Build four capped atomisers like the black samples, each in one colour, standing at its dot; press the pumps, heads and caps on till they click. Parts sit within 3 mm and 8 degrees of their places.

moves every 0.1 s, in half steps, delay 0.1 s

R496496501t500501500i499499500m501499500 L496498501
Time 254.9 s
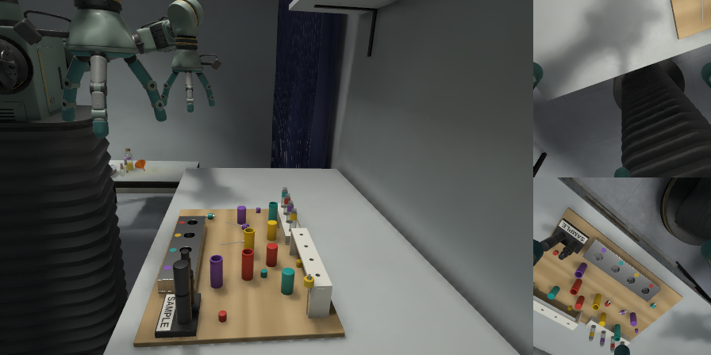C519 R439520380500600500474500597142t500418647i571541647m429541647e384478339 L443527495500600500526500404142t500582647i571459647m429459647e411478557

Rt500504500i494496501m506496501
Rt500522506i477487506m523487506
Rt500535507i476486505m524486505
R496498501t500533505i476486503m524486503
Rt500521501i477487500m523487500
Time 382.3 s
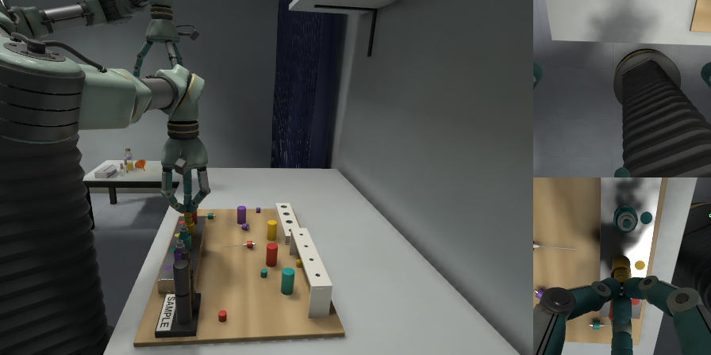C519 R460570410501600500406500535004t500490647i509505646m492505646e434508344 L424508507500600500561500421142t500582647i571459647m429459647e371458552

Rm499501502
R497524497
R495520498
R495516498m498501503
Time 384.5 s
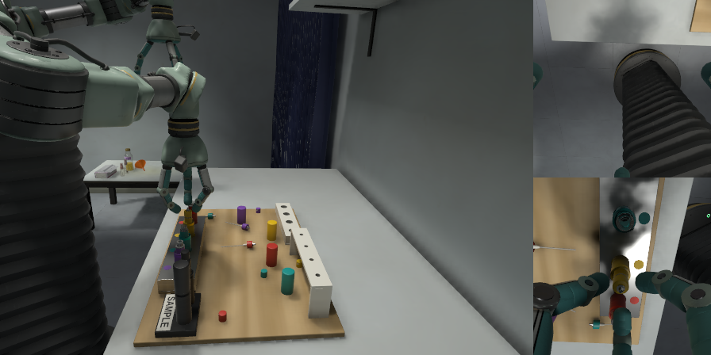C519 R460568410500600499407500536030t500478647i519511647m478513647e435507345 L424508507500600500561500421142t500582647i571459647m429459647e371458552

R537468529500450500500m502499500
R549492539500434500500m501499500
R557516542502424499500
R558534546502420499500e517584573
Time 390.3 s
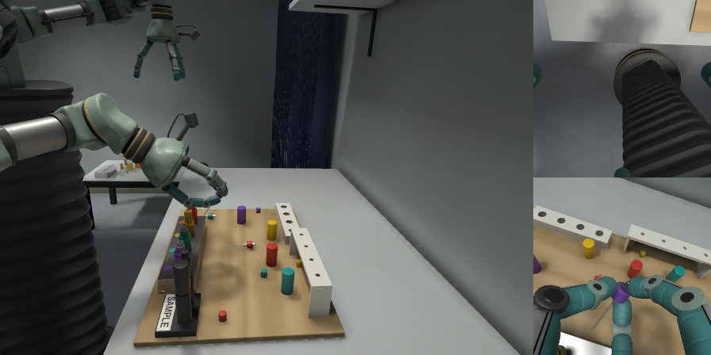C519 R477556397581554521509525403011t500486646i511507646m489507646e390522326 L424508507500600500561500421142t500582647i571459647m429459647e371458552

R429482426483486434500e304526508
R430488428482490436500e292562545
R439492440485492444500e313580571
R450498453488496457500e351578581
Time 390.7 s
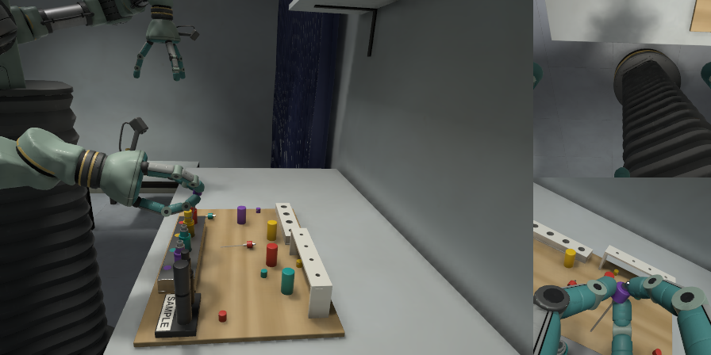C519 R468552386594525525523511403011t500486646i511507646m489507646e362523324 L424508507500600500561500421142t500582647i571459647m429459647e371458552

R466504472490496474500e405558564
R480504486e451534540
Rt500516491i482486487m517489489e481516518
hold
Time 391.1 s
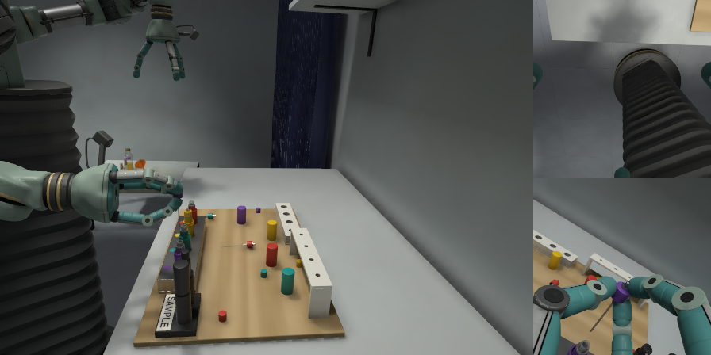C519 R462551380596509526526501404011t500486646i511507646m489507646e343533335 L424508507500600500561500421142t500582647i571459647m429459647e371458552

hold
hold
hold
hold
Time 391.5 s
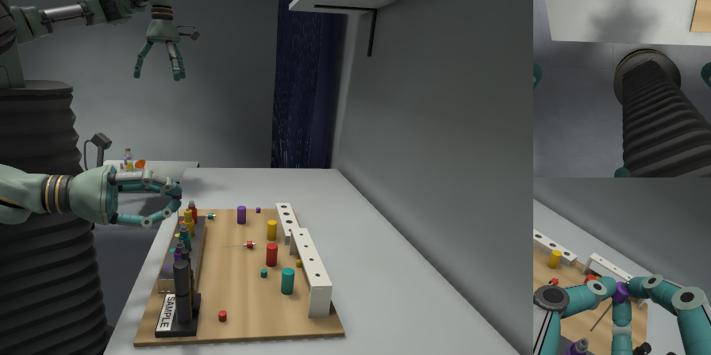C519 R461551380596508526527500404011t500486646i511507646m489506646e342534336 L424508507500600500561500421142t500582647i571459647m429459647e371458552

R498498501
R498504501
R498508501e506502500
R497512499498500501500e506502498
R497512499e509500496
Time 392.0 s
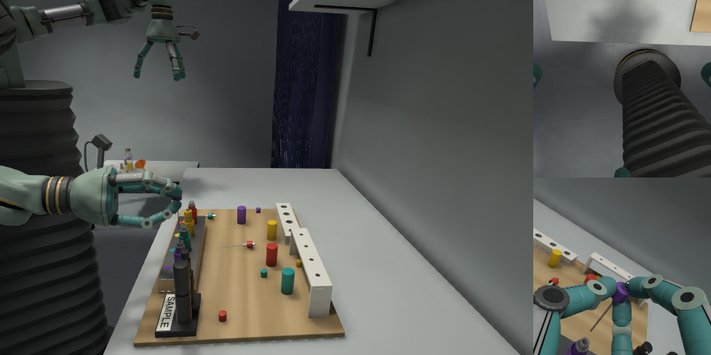C519 R461552380596508526527500404011t500486646i511507646m489506646e342534336 L424508507500600500561500421142t500582647i571459647m429459647e371458552

R497514499e507502497
R497514499498500501500e507502497
R498514501e508502499
R498512501e506504500
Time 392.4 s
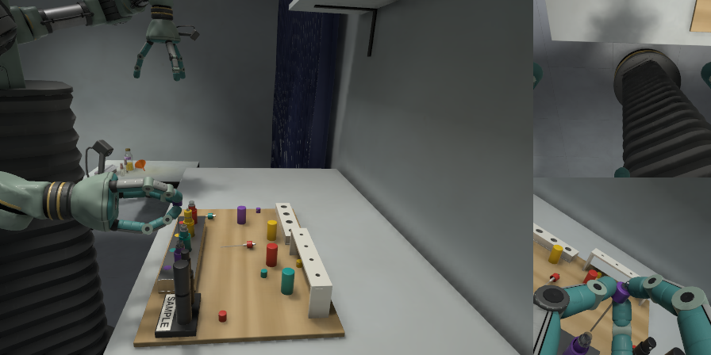C519 R462555380596509526527499404011t500486646i511507646m489506646e342534336 L424508507500600500561500421142t500582647i571459647m429459647e371458552

R498512501i483485487e505504502
R497512499e505506502
R496514500e503506503
R496512500e505506502
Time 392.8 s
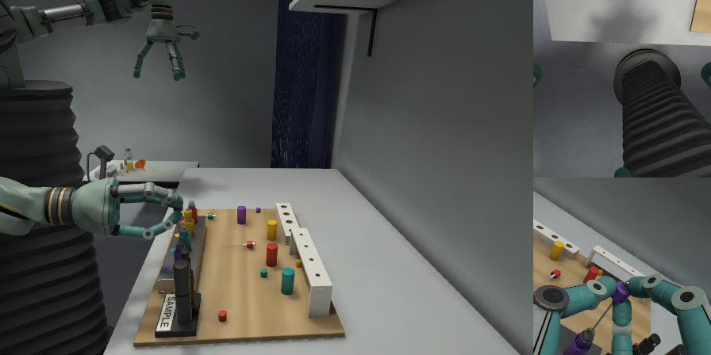C519 R462557380596509526527499404011t500486646i512507646m489506646e343535336 L424508507500600500561500421142t500582647i571459647m429459647e371458552

R496512501e502508506
R498512501e501510508
R497512499
R497514499
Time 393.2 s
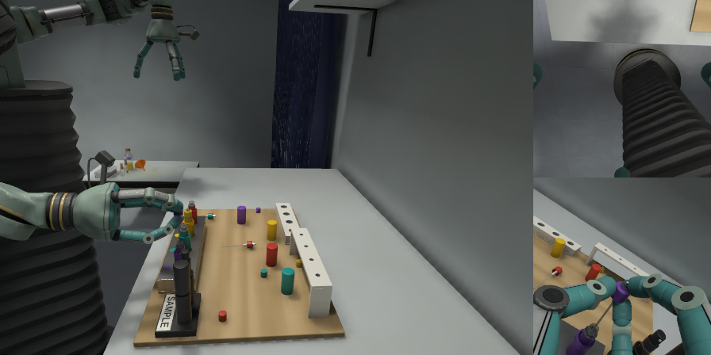C519 R462559380596509526526499404011t500486646i512506646m489506646e342536337 L424508507500600500561500421142t500582647i571459647m429459647e371458552

R496514500
R496514500
R496512500
R496512500e499512509
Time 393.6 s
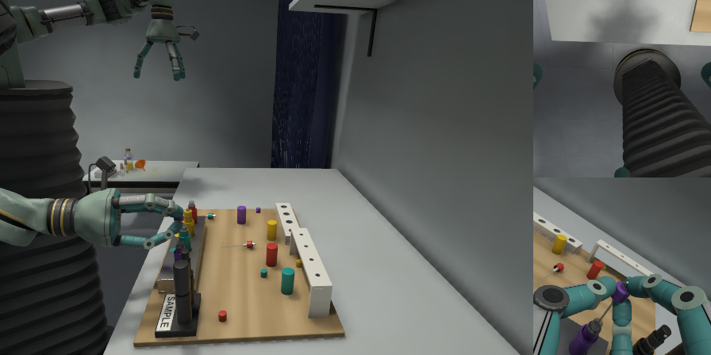C519 R462562380596509526526499404011t500486646i512506646m489506646e341539340 L424508507500600500561500421142t500582647i571459647m429459647e371458552

R498512501t501516491m516489490e501512508
R498514501
R498512501
R497512499
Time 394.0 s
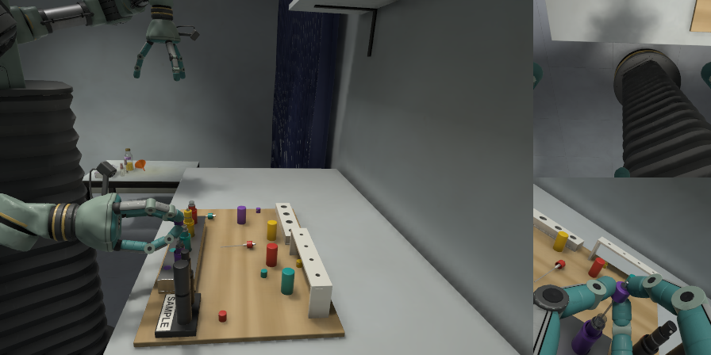C519 R462564380596509526526499404011t500485646i512506646m489506646e340541342 L424508507500600500561500421142t500582647i571459647m429459647e371458552

R496512500
R496514500e495518521
R496514500e501510508
R497514499e509498495
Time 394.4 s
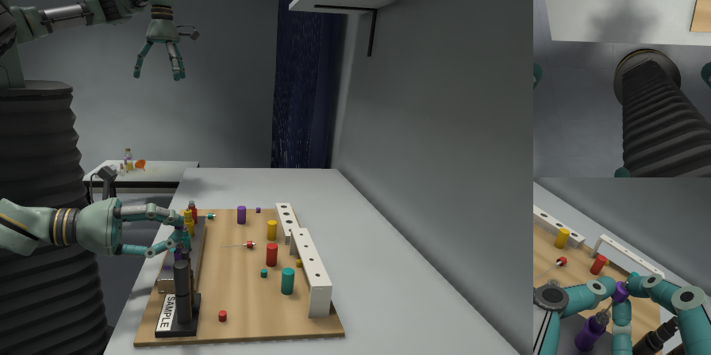C519 R462566380596509526526499404011t500485646i512506646m489506646e339544345 L424508507500600500561500421142t500582647i571459647m429459647e371458552

R497510499e512492487
Re509494490
hold
hold
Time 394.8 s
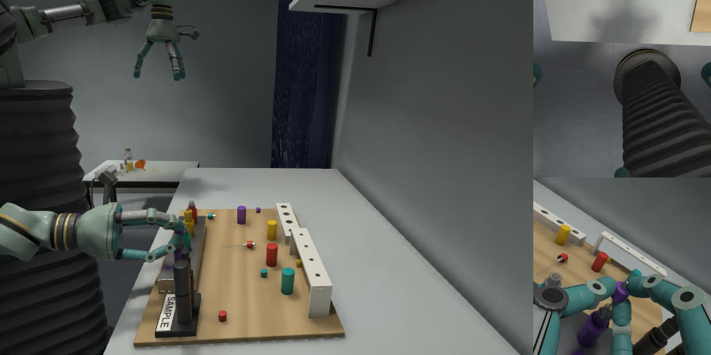C519 R462568380596509526526499404011t500485646i512506646m489506646e340543344 L424508507500600500561500421142t500582647i571459647m429459647e371458552

hold
Rt501518490i482486487m516489489
Rt501526483i472481476m526483479e508492488
Rt501530479i467478470m531481473e522476468
Rt501530479i467478469e538458449
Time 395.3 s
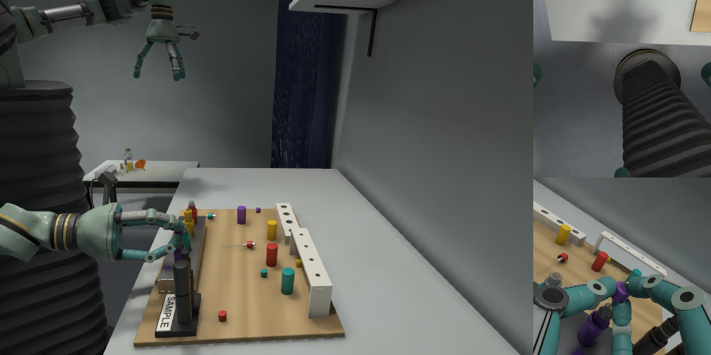C519 R462568380596509526527499404010t500486646i511507646m489506646e340543344 L424508507500600500561500421142t500582647i571459647m429459647e371458552

Rt501530480m531481473e551448438
Rt501529480e559442437
Re566440438
Re574440442
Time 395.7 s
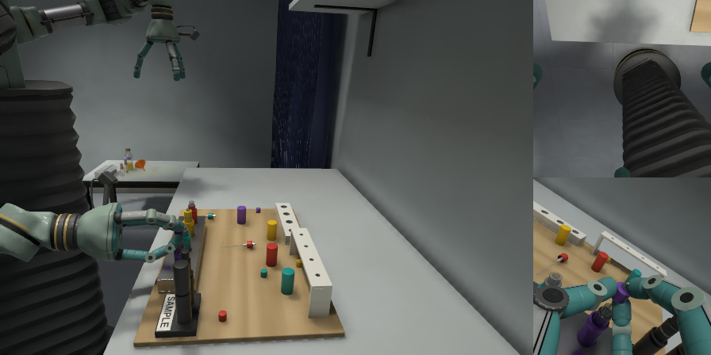C519 R462568380596509526527499404010t500487645i511507645m489506646e346536335 L424508507500600500561500421142t500582647i571459647m429459647e371458552

Re578440447
Re585442453
Re588444460
Re590446466
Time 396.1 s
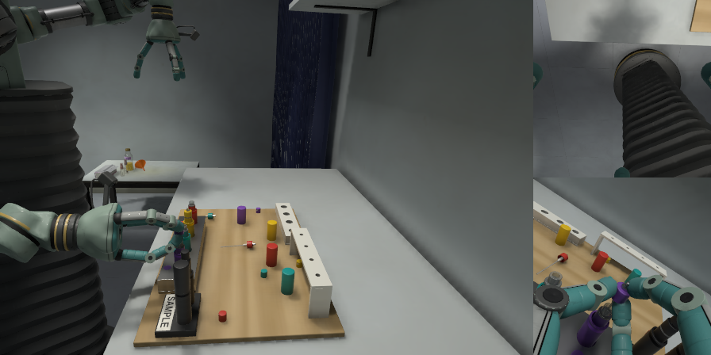C519 R462568380596509526527499404010t500487645i511507645m489506646e357527327 L424508507500600500561500421142t500582647i571459647m429459647e371458552

Re593448473
Re595450479
Re598454486
Re600456492
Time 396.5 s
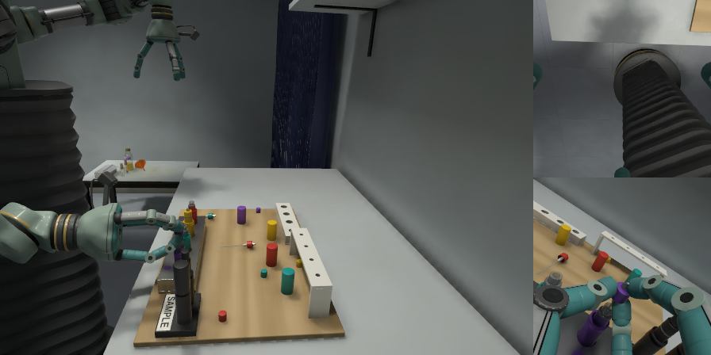C519 R462568380596509526527499404010t500487645i511507645m489506646e371518322 L424508507500600500561500421142t500582647i571459647m429459647e371458552

Re597458497
Re596464504
Re593466509
Re593470514
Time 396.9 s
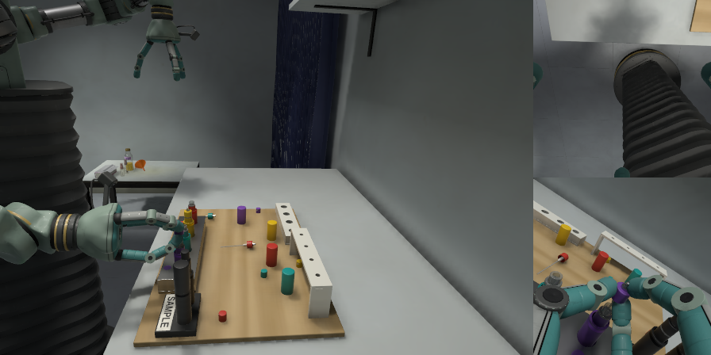C519 R462568380596509526527499404010t500487645i511507645m489506646e386512320 L424508507500600500561500421142t500582647i571459647m429459647e371458552

Rt501529480i468476469m531482474e591474519
Re585476521
Re580482525
Re574482525
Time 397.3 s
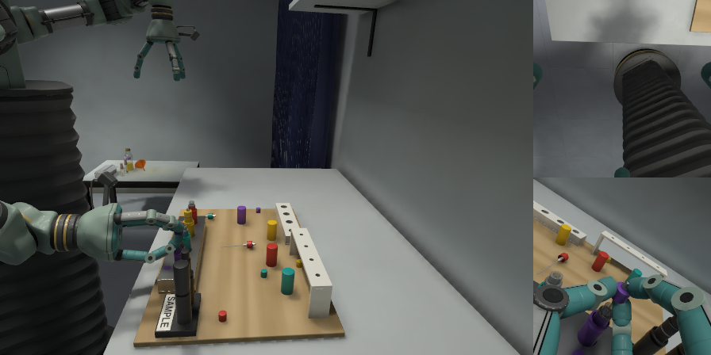C519 R462569380596509526527499404010t500487645i511507645m489506646e399507322 L424508507500600500561500421142t500582647i571459647m429459647e371458552

Re566488526
Re559490527
Re552492525
Re545494523
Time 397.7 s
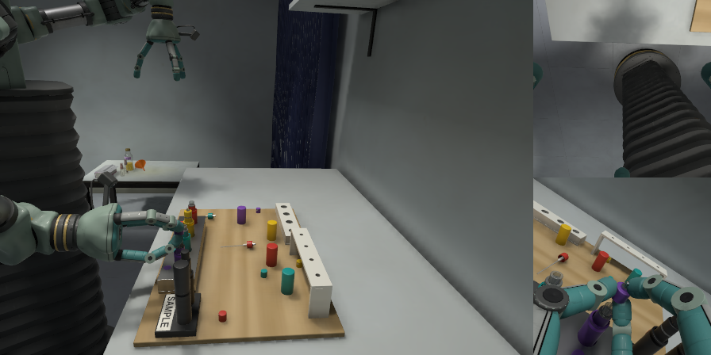C519 R462569380596509526527499404010t500487645i511507645m489506646e410505326 L424508507500600500561500421142t500582647i571459647m429459647e371458552

Re541496523
Rt501523486i473482478m524485482e536496521
R497496499t500508496i490493494m509495495
R498496494t500499500i501500500m499500500
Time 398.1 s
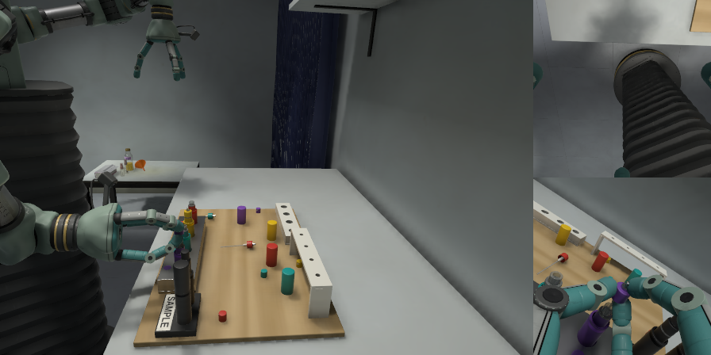C519 R462569380596509526527499404010t500486645i511507646m489506646e416503329 L424508507500600500561500421142t500582647i571459647m429459647e371458552

R497496493t500498500i502501500m499501500
R495494491t500497500i502501500m498501500
R486494492t500497499i503502499m497502499
R480490493t500495500i506503500m494503500
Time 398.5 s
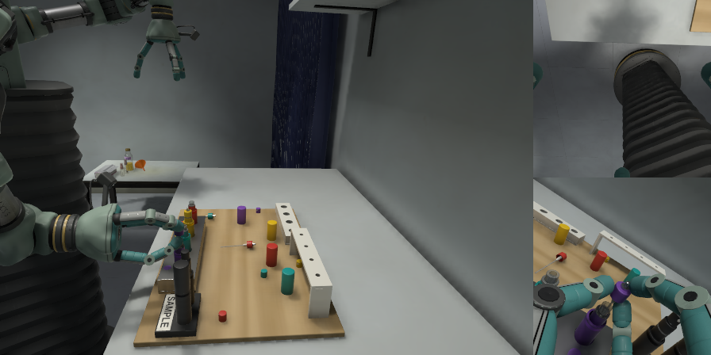C519 R462568379596509526527499404016t500483646i513509646m486508646e418503330 L424508507500600500561500421142t500582647i571459647m429459647e371458552

R469484492m495503500
R465474492
R471464498498500501500t500499501
R489454511498500507500
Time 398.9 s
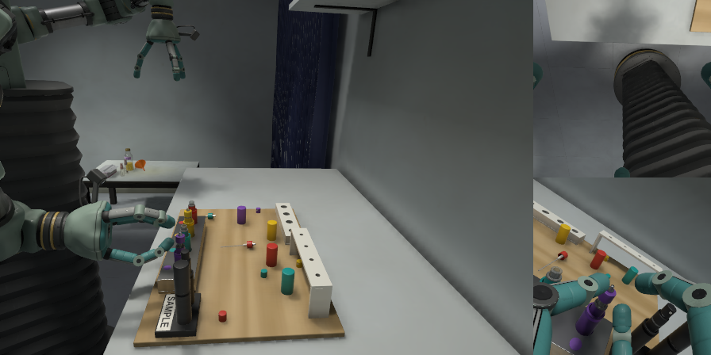C519 R457566378596510526527499404027t500478646i519511646m481510646e418501330 L424508507500600500561500421142t500582647i571459647m429459647e371458552

R521450539497502525500
R549452571495502543500
R568466600493504560500e587380565
R577482618492506569500e576386565
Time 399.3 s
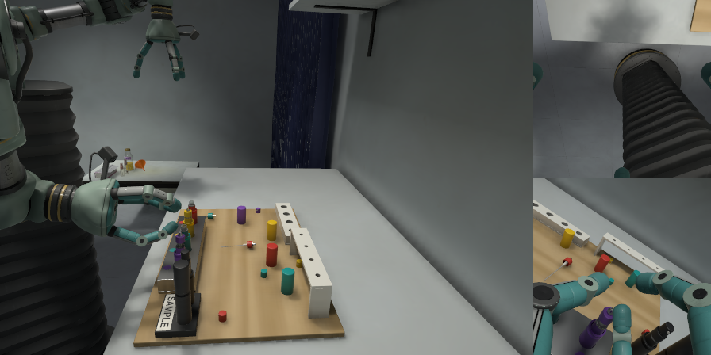C519 R461560383594523525526501403028t500478647i519511646m481511646e426492334 L424508507500600500561500421142t500582647i571459647m429459647e371458552

R576494621494506573500e556398556
R571500618493506571500e537432541
R559500604496504562500e515474518
R545498584498504550500e503508501
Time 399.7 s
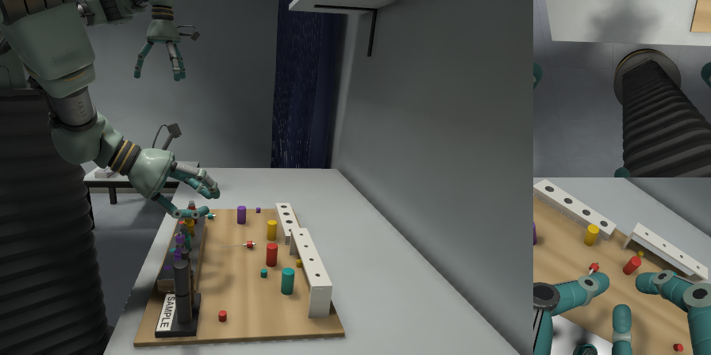C519 R474561401580556519520505402028t500478647i519511646m481511646e436477342 L424508507500600500561500421142t500582647i571459647m429459647e371458552

R533498564500502539500e498532494
R530496551500502532500e514512514
R528498545498502529500e535480542
R530498546496504529500e554448569
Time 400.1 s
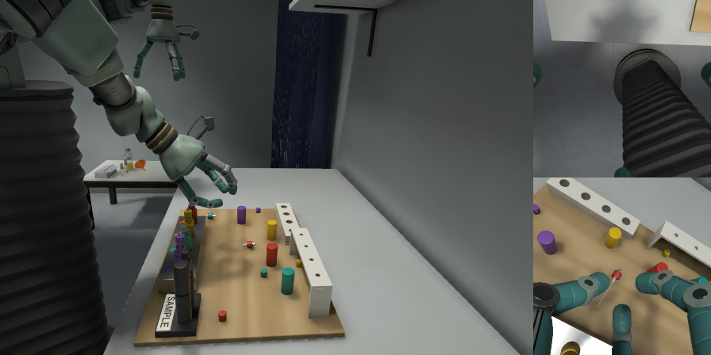C519 R480562411567572518517508402028t500478647i519511646m481511646e437479342 L424508507500600500561500421142t500582647i571459647m429459647e371458552

R540504566493506539500e579416622
R551510590490508553500e591390677
R543518608489510562500e590390712
R521528612489512562500
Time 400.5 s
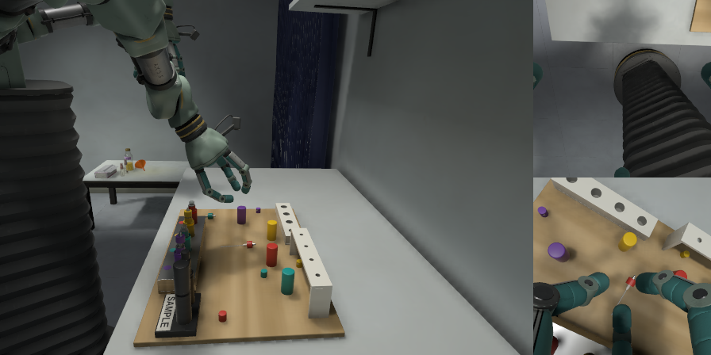C519 R486564420550586512512507401028t500478647i519511646m481511646e447468357 L424508507500600500561500421142t500582647i571459647m429459647e371458552

R489538607490512557500
R452552593491512550500
R420566578492510546500e530520640
R398574565492508541500e522532631
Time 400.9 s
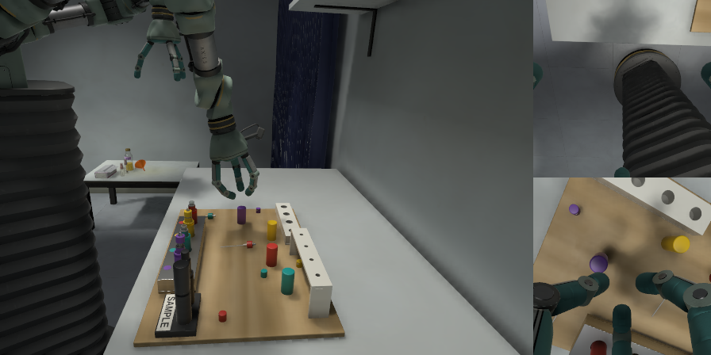C519 R485571436522597505505504400028t500478647i519511646m481511646e457457389 L424508507500600500561500421142t500582647i571459647m429459647e371458552

R396568548494508534500e511520635
R425544533e502506613
R455522517e499500569
Re499502530
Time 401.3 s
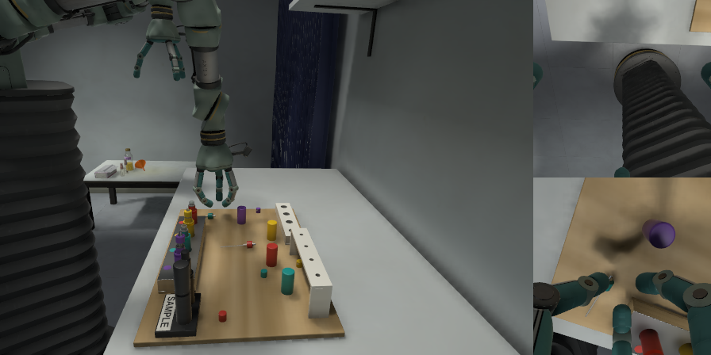C519 R471581443505600501500501400028t500478647i519511646m481511646e459459409 L424508507500600500561500421142t500582647i571459647m429459647e371458552

R489500500499500503500
hold
hold
hold
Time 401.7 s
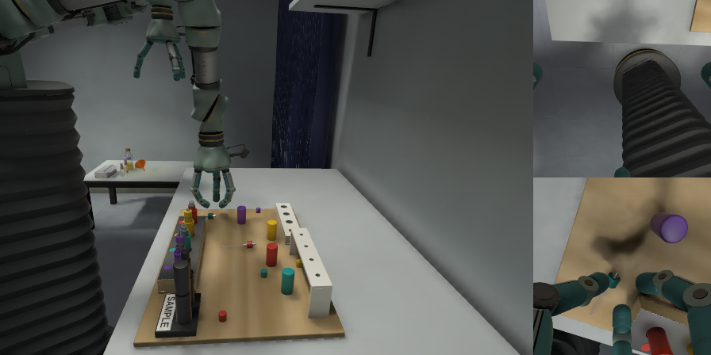C519 R469581444504600501500501400028t500478647i519511646m481511646e459459412 L424508507500600500561500421142t500582647i571459647m429459647e371458552

hold
R499486498
R500470496e499492470
R505442492e497482441
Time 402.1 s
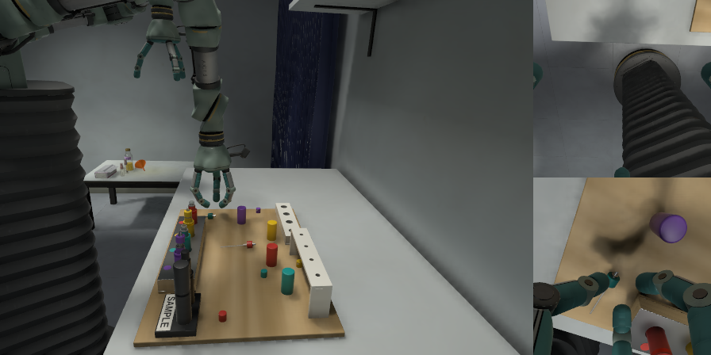C519 R470581443504600501500501400028t500478647i519511646m481511646e459459412 L424508507500600500561500421142t500582647i571459647m429459647e371458552

R510416488e492476413
R513398484e488474395
R515392484e484476401
R512408487e485482422
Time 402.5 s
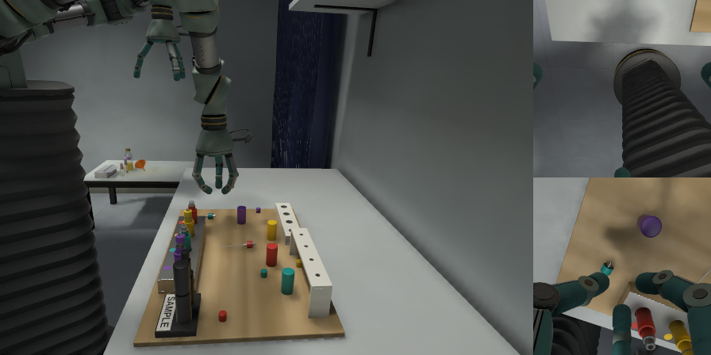C519 R472569442504600501500501400028t500478647i519511646m481511646e458455401 L424508507500600500561500421142t500582647i571459647m429459647e371458552

R507430491e489492444
R503458497
hold
hold
